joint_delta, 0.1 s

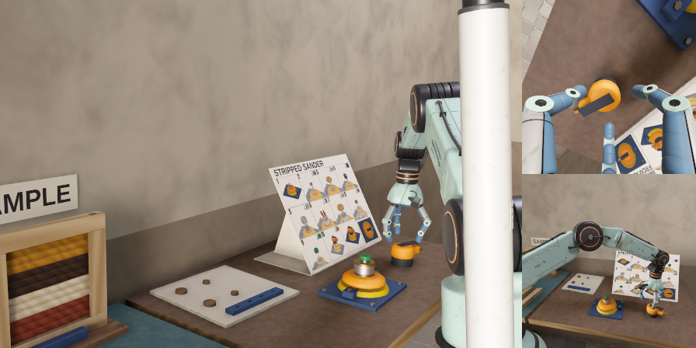R joints 59 53 60 7 64 -70, 325 -561 937, 0 0 -100, 99 14 0, 74, tips 0 -45 146, 39 22 146, -39 23 146. Torso joints 288. Base. Camera -204 851 1365, 57 -80 -18, -81 -59 3

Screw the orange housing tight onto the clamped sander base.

R502506492502499494501t500500501i500500500m500500500 B500500500
